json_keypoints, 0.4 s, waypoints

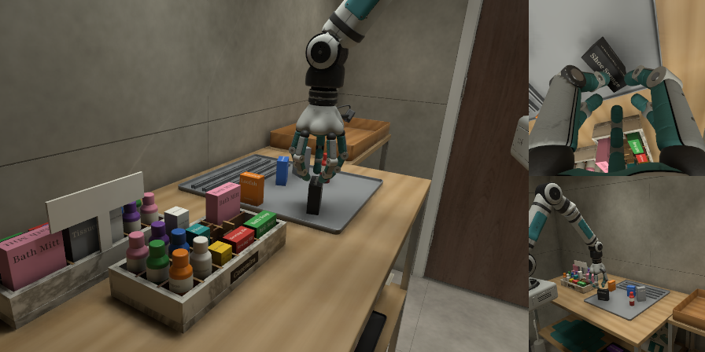R 528 -64 104, 0 0 -100, -12 99 0, 41, tips 0 -29 147, 28 -9 147, 17 23 147, -17 23 147, -27 -9 147. Base. Camera 377 707 354, 31 -89 -32, -94 -35 5
{"arm": {"points": [528.7, -64.0, 223.8, 532.1, -94.3, 103.8, 524.7, -33.3, 103.9], "thumb": [0.0, -28.7, 147.0], "index": [27.9, -8.8, 147.1], "middle": [16.9, 23.3, 147.0], "ring": [-17.0, 23.3, 146.8], "little": [-27.5, -9.0, 146.7]}, "base": [0.0, 0.0, 0.000]}

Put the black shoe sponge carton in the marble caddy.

{"arm": {"points": [527.4, -63.8, 220.2, 530.7, -94.6, 100.3, 523.5, -33.5, 100.1], "index": [27.8, -8.7, 147.1], "middle": [16.8, 23.2, 147.0], "ring": [-17.0, 23.2, 146.9], "little": [-27.2, -9.4, 147.0]}, "base": [-0.2, -0.5, 0.000]}
